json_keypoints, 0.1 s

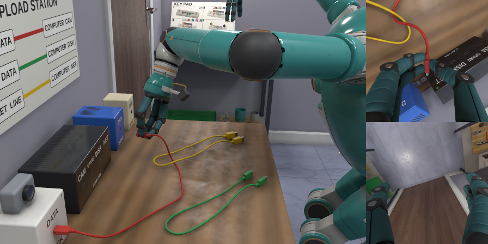R 527 -341 299, 0 0 -100, 0 100 0, 126, tips 0 -75 146, 12 74 147, -12 74 147. L 536 428 96, 18 40 -90, 11 90 42, 3, tips 0 10 145, 12 -10 146, -12 -9 146. Base. Camera 116 1188 474, 36 -85 -38, -92 -39 1
{"right": {"points": [527.4, -341.5, 418.8, 527.3, -414.5, 298.8, 527.4, -268.4, 298.9], "thumb": [0.0, -74.9, 145.6], "index": [11.5, 73.6, 146.7], "middle": [-11.5, 73.6, 146.7]}, "left": {"points": [514.5, 379.3, 203.8, 537.0, 437.8, 100.9, 534.4, 417.4, 91.2], "thumb": [0.0, 10.3, 144.7], "index": [11.5, -9.9, 145.8], "middle": [-11.5, -9.1, 146.1]}, "base": [0.0, 0.0, 0.000]}

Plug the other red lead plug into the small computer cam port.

{"right": {"points": [527.4, -341.5, 419.1, 527.4, -414.5, 299.1, 527.4, -268.4, 299.2]}, "left": {"points": [513.6, 395.9, 195.0, 526.4, 476.3, 106.3, 526.3, 460.4, 94.1], "thumb": [0.0, -11.2, 132.9], "index": [11.5, 6.8, 137.8], "middle": [-11.5, 7.7, 137.9]}}
